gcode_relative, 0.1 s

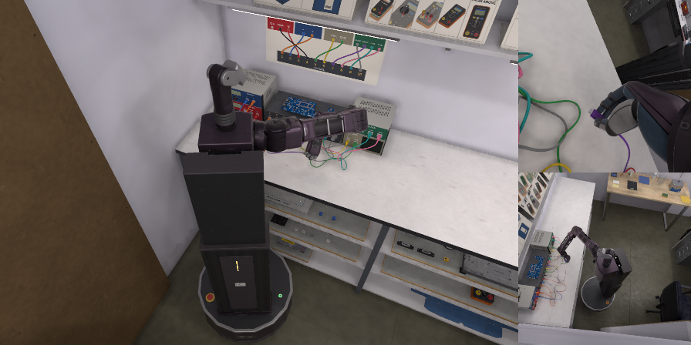R 340 -350 888, 38 15 -91, -92 20 -35, 7, tips 13 29 104, 19 49 105, 4 50 106, -11 43 102, -23 45 91. Base. Camera -827 -121 2125, 65 1 -76, -1 -100 -3

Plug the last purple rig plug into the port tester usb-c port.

G91 G1 X7.4 Y-18.9 Z10.2 A0.9 B-1.0 C6.4 S0.0
